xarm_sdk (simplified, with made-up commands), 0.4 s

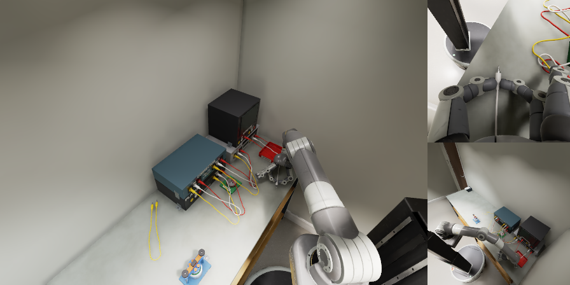R 124 -546 11, 21 63 -74, 98 -18 13, 4, tips 0 -16 159, 30 109 169, 0 11 161, -30 116 164. Base. Camera 379 271 1017, 10 -74 -67, -99 -13 -1
arm.set_servo_cartesian([123.5, -545.8, 11.0, 170.4, -40.9, 86.2])
arm.set_gripper_position(21)
arm.move_thumb(0.0, -15.7, 159.1)
arm.move_index(30.3, 109.0, 169.5)
arm.move_middle(0.0, 11.4, 160.9)
arm.move_ring(-30.3, 116.2, 164.1)
base.move(0.0, 0.0, 0.0)

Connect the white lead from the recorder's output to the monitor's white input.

arm.set_servo_cartesian([120.7, -542.6, 16.0, 172.8, -41.6, 84.7])
arm.set_gripper_position(0)
arm.move_thumb(0.0, 7.4, 142.4)
arm.move_index(30.3, 104.3, 172.8)
arm.move_middle(0.0, -23.0, 133.5)
arm.move_ring(-30.3, 108.2, 169.8)
